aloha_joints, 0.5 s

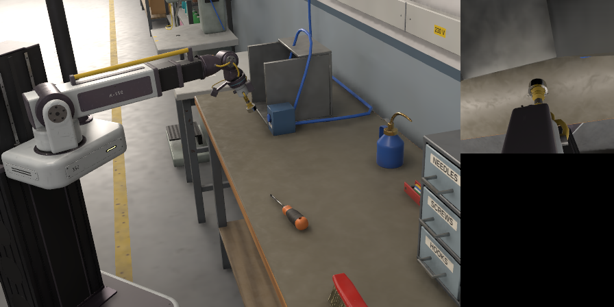R joints -61 91 61 61 -6 -71 17, 390 576 70, 26 25 -93, 70 -71 0, 0. Torso joints 596. Camera 1470 -1043 795, -54 73 -42, 83 56 -9
[-1.067, 1.593, 0.061, 0.061, -0.113, -1.241, 0.304, 0.00, 0.596]

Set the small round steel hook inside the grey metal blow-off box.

[-1.107, 1.566, 0.114, 0.114, -0.124, -1.218, 0.349, 0.00, 0.597]
